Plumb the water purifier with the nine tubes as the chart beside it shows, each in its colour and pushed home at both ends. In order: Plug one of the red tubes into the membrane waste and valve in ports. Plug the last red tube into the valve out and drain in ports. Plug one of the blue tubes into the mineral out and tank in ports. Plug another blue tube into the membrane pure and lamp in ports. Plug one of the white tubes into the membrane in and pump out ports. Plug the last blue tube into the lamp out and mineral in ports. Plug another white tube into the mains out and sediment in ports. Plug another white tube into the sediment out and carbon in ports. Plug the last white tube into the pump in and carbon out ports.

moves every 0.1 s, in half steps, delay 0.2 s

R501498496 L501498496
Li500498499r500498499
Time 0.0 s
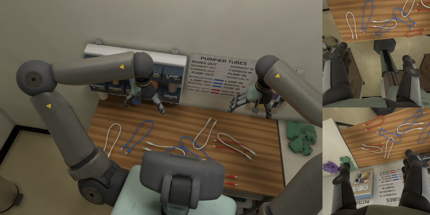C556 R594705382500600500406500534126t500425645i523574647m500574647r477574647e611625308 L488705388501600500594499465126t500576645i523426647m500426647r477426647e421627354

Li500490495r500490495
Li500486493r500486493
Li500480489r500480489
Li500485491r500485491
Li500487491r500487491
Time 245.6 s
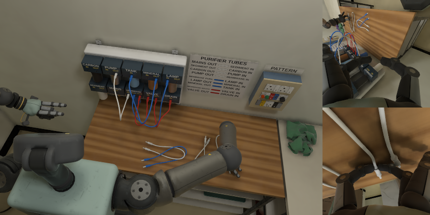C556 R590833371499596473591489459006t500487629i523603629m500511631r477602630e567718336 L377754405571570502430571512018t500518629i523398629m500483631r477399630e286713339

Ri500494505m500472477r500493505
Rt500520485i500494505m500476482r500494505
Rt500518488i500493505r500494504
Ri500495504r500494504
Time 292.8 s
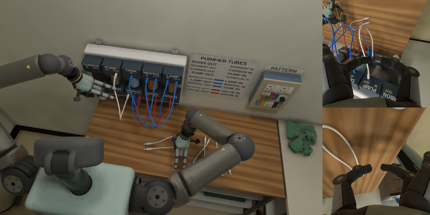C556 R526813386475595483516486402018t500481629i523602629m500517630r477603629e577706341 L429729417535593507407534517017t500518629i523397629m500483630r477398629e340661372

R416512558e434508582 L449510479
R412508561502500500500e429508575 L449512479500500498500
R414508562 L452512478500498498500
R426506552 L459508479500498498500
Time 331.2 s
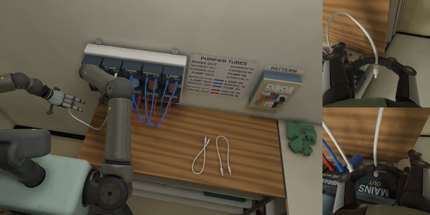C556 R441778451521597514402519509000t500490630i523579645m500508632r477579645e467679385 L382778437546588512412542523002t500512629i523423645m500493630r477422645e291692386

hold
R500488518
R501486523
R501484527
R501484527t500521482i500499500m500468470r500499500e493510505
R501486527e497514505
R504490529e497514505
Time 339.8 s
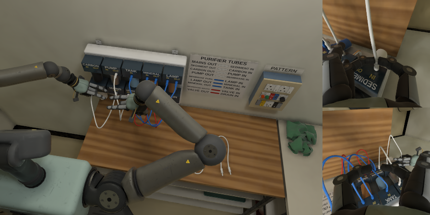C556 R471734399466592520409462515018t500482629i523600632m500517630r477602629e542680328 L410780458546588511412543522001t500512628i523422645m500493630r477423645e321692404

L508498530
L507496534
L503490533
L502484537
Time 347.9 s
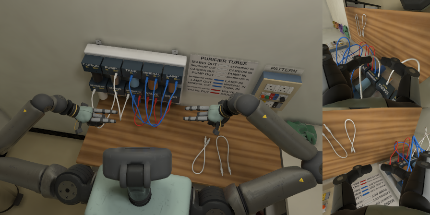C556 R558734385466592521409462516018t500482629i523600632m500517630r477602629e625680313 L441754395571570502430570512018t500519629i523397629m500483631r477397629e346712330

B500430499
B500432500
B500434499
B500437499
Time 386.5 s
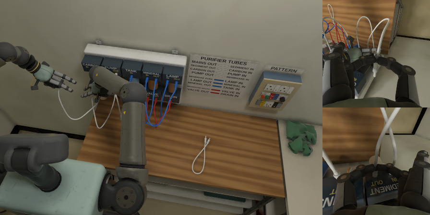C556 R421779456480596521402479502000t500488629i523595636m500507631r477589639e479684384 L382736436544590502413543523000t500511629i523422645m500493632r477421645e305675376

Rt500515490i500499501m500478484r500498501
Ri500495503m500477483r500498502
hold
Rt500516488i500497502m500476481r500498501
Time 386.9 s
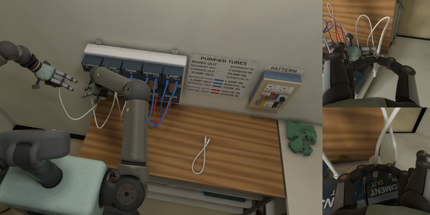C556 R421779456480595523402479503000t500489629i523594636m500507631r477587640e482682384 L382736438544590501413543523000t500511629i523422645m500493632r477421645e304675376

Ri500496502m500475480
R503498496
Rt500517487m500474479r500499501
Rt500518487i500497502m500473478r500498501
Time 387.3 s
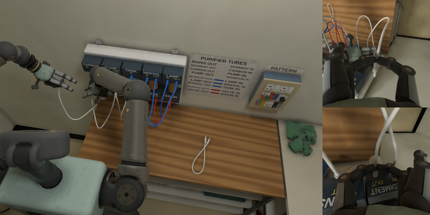C556 R421779456480595523402479503000t500489630i523589640m500507631r477585642e482682384 L382736437544590501413543523000t500511629i523422645m500493632r477421645e304675375

hold
R503498496t500518486i500497502m500472477r500498501
hold
Rt500519485m500471475r500498501
hold
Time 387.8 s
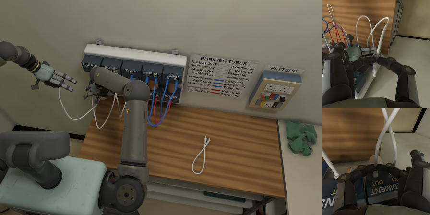C556 R421779456480595523402479502000t500489630i523583643m500507631r477582643e482682384 L382736437544590501413543523000t500511629i523422645m500493632r477421645e304675375

Rt500520484i500499500m500470473r500498501
Rt500517487i500502499m500473478r500501499
Rt500508493i500511494m500487489r500511494
Rt500498498i500517489m500502497r500517490
Rt500495499i500515489m500508499r500514491
Rt500494500m500508500r500511491
Ri500507494m500507501r500505496
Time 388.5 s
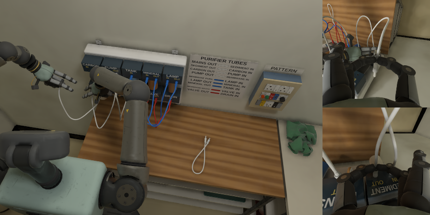C556 R421779456480595523402479502001t500489629i523592638m500508630r477591639e482682384 L382736437544590501413543523000t500511629i523422645m500493632r477421645e304675375

Rt500498501i500506494m500502501
Ri500504496
R502482490t500498500i500503497m500502500r500504496
R505458475i500502498m500502500
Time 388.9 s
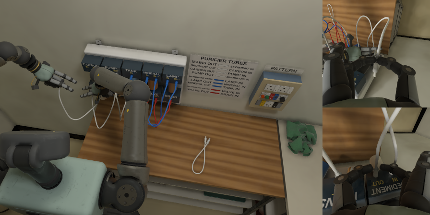C556 R421779455480595523402479502014t500483629i523600631m500515630r477599633e482682384 L382736437544590501413543523000t500511629i523422645m500493632r477421645e304675375

R512432462r500503497
R516414452
R521406449e532438464
R525406448e533438458
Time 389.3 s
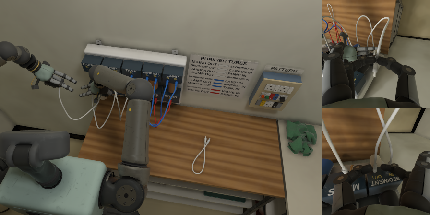C556 R422771451480595523402479502017t500482629i523599632m500517631r477599632e486676381 L382736437544590501413543523000t500511629i523422645m500493632r477421645e304675375

R531408447i500503498r500504496e540444455
R535410448e542450454
R539412449i500504496e541454451 L498488498
R542410447i500502498e542456447 L492470498498498500500
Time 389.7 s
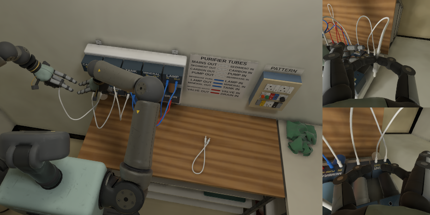C556 R427751440480595524402479502017t500482629i523599632m500517631r477600632e496662371 L382736437544590501413543523000t500511629i523422645m500493632r477421645e304675375

R542410447e538460445 L496454499498494500500
R541412449498500502500e534464446 L508448500496490499500
R544414448e534468444 L530468494496490499500
R546416448e535470442 L551502490496492501500
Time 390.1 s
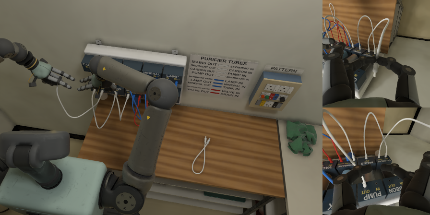C556 R436731429479595524402478502018t500482629i523602629m500517631r477600632e506652359 L381731437545589501412543521000t500511629i523422645m500493632r477421645e305673374

R558436447497502504500e547484442 L562528488496494501500
R575460442496506507500e570502439 L564536489498496500500
R587490445494508511500e585524444 L561538490t500488493m500519487r500500499
R593518448493508513500e590540449 L561538492500498498500
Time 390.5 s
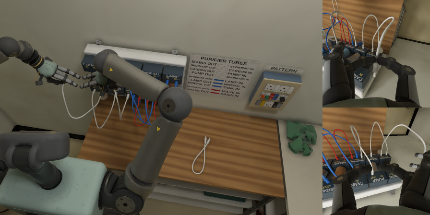C556 R446714418478595523403477503018t500482629i523602629m500517631r477600632e516646345 L390729436544590501411544514000t500511629i523422645m500493632r477421645e309671378

R592540452496508511500 L558536506498496498500t500490493m500517488r500501500
R585550456496506509500 L552532523t500489493
R580560460494506509500 L542526542m500518488
R574568460496506507500 L529518557
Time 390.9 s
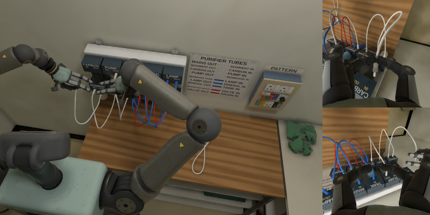C556 R465717407471593521406468510018t500482629i523602629m500517631r477600632e536654332 L403738436545589501411544511000t500510630i523422645m500493632r477421645e314674384

R560558468497504504500 L517508555
R542542474498502502500 L508504539500498500500
R522522484e520532492 L499500522
R506508491500500500500 L496498507
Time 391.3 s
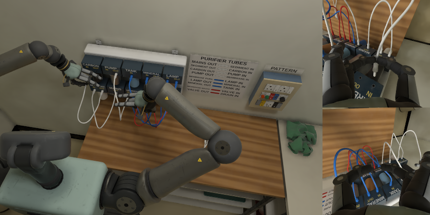C556 R482731399466592520408463515018t500482629i523602629m500517631r477600632e551669323 L411743448545589501411544511000t500510630i523422645m500493632r477422645e324675391

hold
R498498500
hold
hold
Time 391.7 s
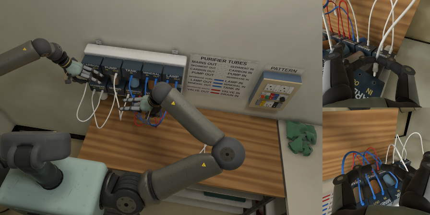C556 R485734397465592519409462515018t500482629i523602629m500517631r477600632e554673321 L411743451545589501411544510000t500510630i523422645m500493632r477422645e327675392

hold
hold
hold
R495498497 L494500499
hold
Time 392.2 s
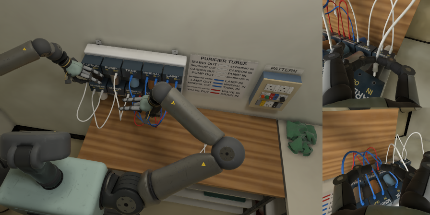C556 R485734397465592519409462515018t500482629i523602629m500517631r477600632e554673321 L411743451545589502411544510000t500510630i523422645m500493632r477422645e327675392

hold
hold
hold
L497488505
L495480513
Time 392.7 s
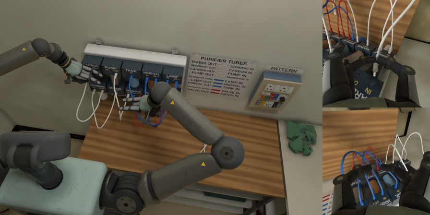C556 R484734397465592519409462515018t500482629i523602629m500517631r477600632e554673321 L410743451545589502411544510000t500510630i523422645m500493632r477422645e327675392

L497486514
L500496510
L502502511e517494506
L502500511500502500500
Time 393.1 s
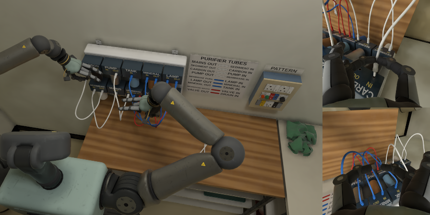C556 R484734397465592519409462515018t500482629i523602629m500517631r477600632e554673321 L410741454545589502411544510000t500510630i523422645m500493632r477422645e328674393

L497492505504506501500
L493486503506510499500
L491480504506512499500t500487491m500521485
L492482507506512501500t500485490m500524482
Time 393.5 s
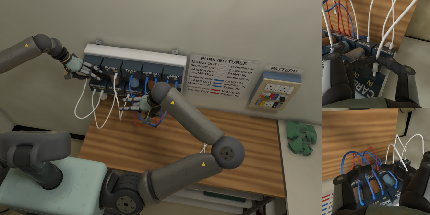C556 R484734397465592519409462515018t500482629i523602629m500517631r477600632e554673321 L410741456545590501411544513000t500510630i523422645m500493632r477422645e331673393

L498484512504508501500t500483487m500526478
L499486516t500481485m500529475
L500488518t500479483m500531471
L501490515t500478482m500532470
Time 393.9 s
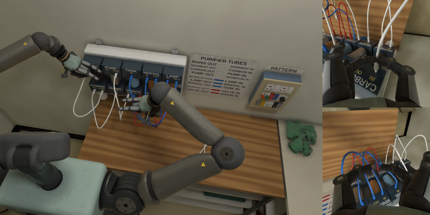C556 R484734397465592519409462515018t500482629i523602629m500517631r477600632e554673322 L409738456544590500412543521000t500511630i523422645m500493632r477422645e332671393

L501490513504500499500
hold
L501492513
hold
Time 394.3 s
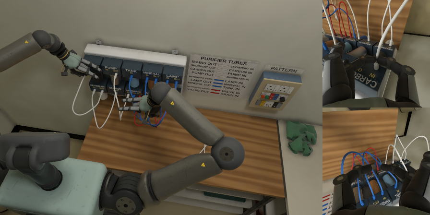C556 R484734397465592519409462515018t500482629i523602629m500517631r477600632e554673322 L409737457544590500412543521000t500511630i523422645m500493632r477422645e333671393

hold
hold
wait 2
L503496517
L506502522
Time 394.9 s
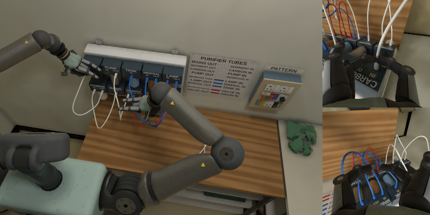C556 R484734397465592519409462515018t500482629i523602629m500517631r477600632e554673322 L409737457544590500412543521000t500511630i523422645m500493632r477422645e334671393

L507500526
L505498524
L502494527
L502490529
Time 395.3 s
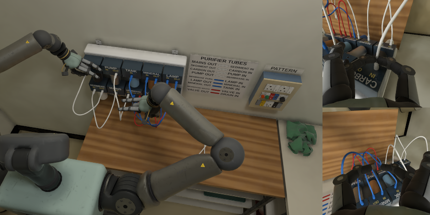C556 R484733396465592520409462515018t500482629i523602629m500517631r477600632e554673322 L409737458544590500412543521000t500511630i523422645m500493632r477422645e335671394

L499486533
L499484535
hold
L500488531
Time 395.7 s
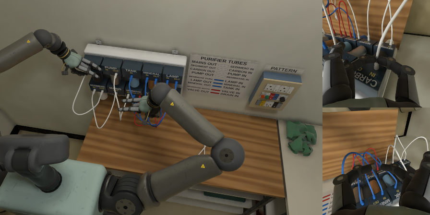C556 R484733396465592520409462515018t500482629i523602629m500517631r477600632e553673322 L409737458544590499412543521000t500511630i523422645m500493632r477422645e336671394

L499494512t500477481m500533469
L499500496
L498500491
hold
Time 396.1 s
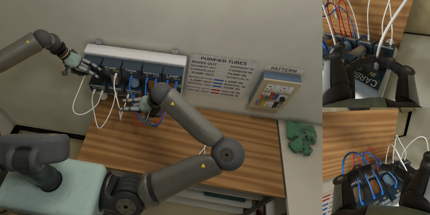C556 R484734397465592520409462515018t500482629i523602629m500517631r477600632e554673322 L409737458544590501412543521000t500511631i523422645m500493633r477422645e335671394

hold
L499498494
hold
hold
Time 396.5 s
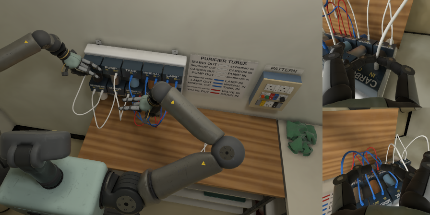C556 R485734397465592519409462515018t500482629i523602629m500517631r477600632e554673322 L409737458544590501412543521000t500510631i523422645m500493633r477422645e332671393

L499498496
hold
hold
hold
hold
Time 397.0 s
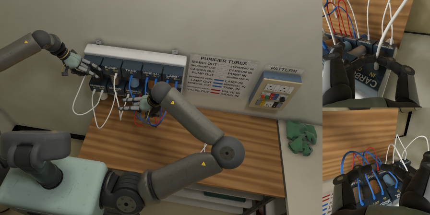C556 R484734397465592519409462515018t500482629i523602629m500517631r477600632e554673321 L409737458545590501412543522000t500510631i523422645m500493633r477422645e332671393

Lt500482485i500496498m500528475r500496498
R498498498 Lt500493493i500486492m500512489r500486493
Lt500503498i500483490m500496497r500482489
Lt500506498i500481487m500492498r500484490
Lt500506499m500491499r500489491
Li500492493m500494501r500492493
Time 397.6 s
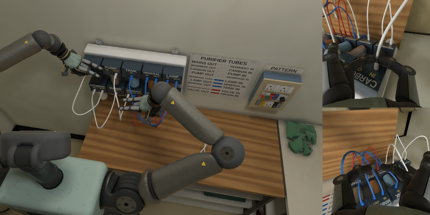C556 R485734397465592519409462515018t500482629i523602629m500517631r477600632e554673321 L409737458544590501412543522002t500512629i523408637m500492630r477408637e332671393

Lt500502500m500498500
L498498500
L489482492t500502500m500498500
L477460483
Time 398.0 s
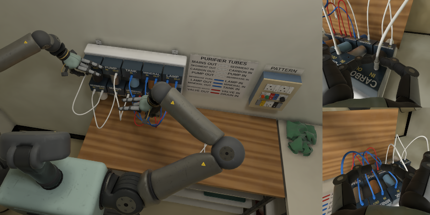C556 R484734397465592519409462515018t500482629i523602629m500517631r477600632e554673321 L409737458545590501412543522014t500517629i523398629m500485630r477398630e332671393

L464438476
L457426473
L453434460
L453454441500498502500
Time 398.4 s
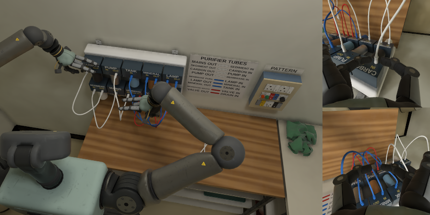C556 R484734397465592519409462515018t500482629i523602629m500517631r477600632e554673321 L404727455545589502413543522017t500518628i523397629m500483630r477398629e329668389

L458488426501496504500e440496457
L465518415501494504500
L469534412501494504500
L471538412501496504500
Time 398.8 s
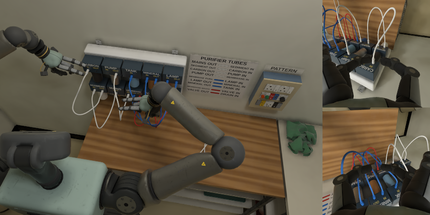C556 R484734397465592519409462515018t500482629i523602629m500517631r477600632e554673321 L394721441543590503411542520017t500518628i523397629m500483630r477398629e318664380

L475538415501496504500
L477536415501496504500e449528463
L480530430502496502500e462522467
L484520450
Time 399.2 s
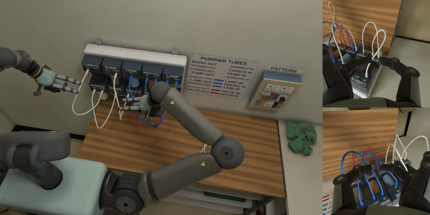C556 R484734397465592519409462515018t500482629i523602629m500517631r477600632e554673322 L389730422540591506409539517017t500518628i523397629m500483630r477398629e303672372

L492510472500498502500
L498504489
L500500498
hold
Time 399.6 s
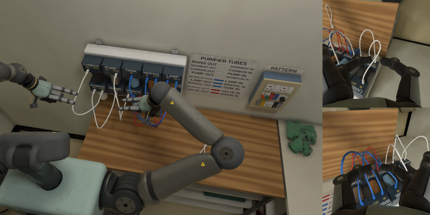C556 R484734397465592519409462515018t500482629i523602629m500517631r477600632e554673322 L386734413539592508409537515017t500518628i523397629m500483630r477398629e296676366

hold
hold
hold
hold
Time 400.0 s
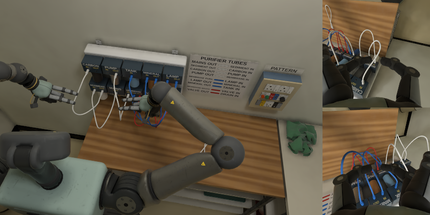C556 R484734397465592519409462515018t500482629i523602629m500517631r477600632e554673322 L386734413539592508408537515017t500518628i523397629m500483630r477398629e296676366

hold
L502500500
hold
L500498498
hold
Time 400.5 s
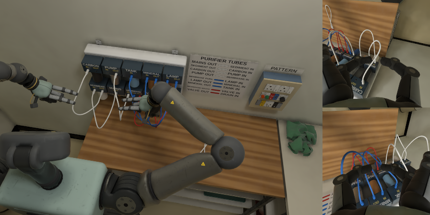C556 R484734397465592519409462515018t500482629i523602629m500517631r477600632e554673322 L386734414539592508408537515017t500518628i523397629m500483630r477398629e296676366

R501500496
R510510482
R522524462500500498500
R540538447501502496500
R555552440501502494500
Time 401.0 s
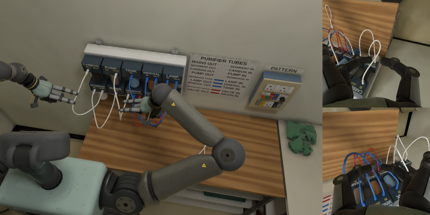C556 R486736395466592519409463515018t500482629i523602629m500517631r477600632e555674320 L386734414539592508408537515017t500518628i523397629m500483630r477398629e296676366

R564562446501502494500 L501498496
R569566455501502494500
R572566468502502492500
R574566479502502492500
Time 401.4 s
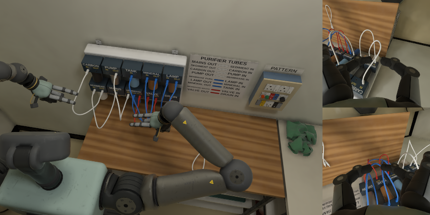C556 R498748384469593521407466516018t500482629i523602629m500517631r477600632e561687309 L386734413539592508408537515017t500518628i523397629m500483630r477398629e296676366

R575568483502502492500
R577568483502504492500
R577566483502504492500
R575566483502502492500
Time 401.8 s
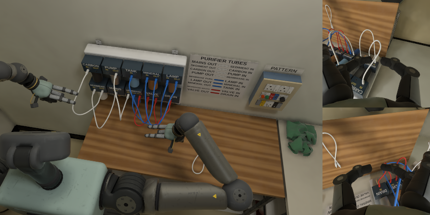C556 R515763379474594523406470517018t500482629i523602629m500517631r477600632e565704299 L386734414539592508408537515017t500518628i523397629m500483630r477398629e296676366

R575568483500502492500e496532462
R577568483502504492500e496518462
R577566485502504492500e495512466
R577566485502502492500e496506473
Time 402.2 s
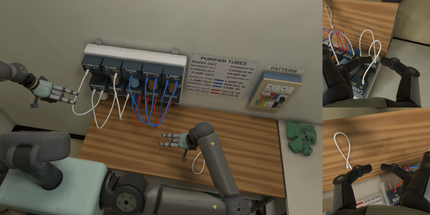C556 R532779376479595524405474518018t500482629i523602629m500517631r477600632e564715290 L386734413539592508408537515017t500518628i523397629m500483630r477398629e296676366

R577564492502502492500e495504483
R576564498502504492500
R575562514502502492500
R573558532502502492500
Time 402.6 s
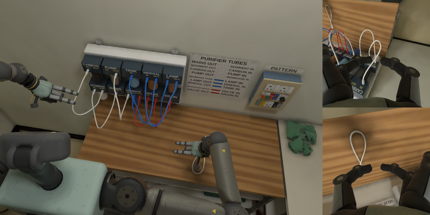C556 R550794374483595525404478520018t500482629i523602629m500517631r477600632e563717284 L386734413539592508408537515017t500518628i523397629m500483630r477398629e296676366

R567550553503502495500
R559542570503502495500
R553532580
R546526585501502496500
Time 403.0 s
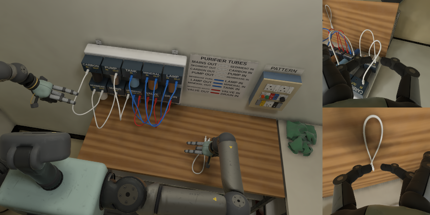C556 R566806383488596526404482521018t500482629i523602629m500517631r477600632e565715292 L386734413539592508408537515017t500518628i523397629m500483630r477398629e296676366

R532520572
R520512549
R511504525502500498500
R504498509
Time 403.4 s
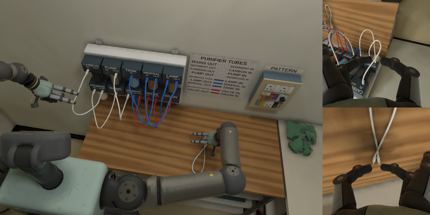C556 R575813400490596526404484522018t500482629i523602629m500517631r477600632e565712313 L386734414538592508408537515017t500518628i523397629m500483630r477398629e296676366

hold
hold
hold
hold
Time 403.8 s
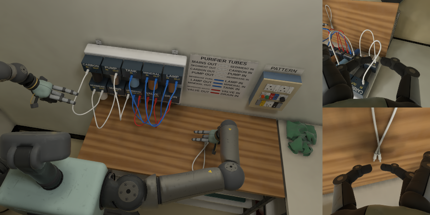C556 R577813402490596527404484521018t500482629i523602629m500517631r477600632e564712317 L386734413539592508408537515017t500518628i523397629m500483630r477398629e296676366

hold
R481508482498508498500
R462518466498516498500
R447524452498524498500
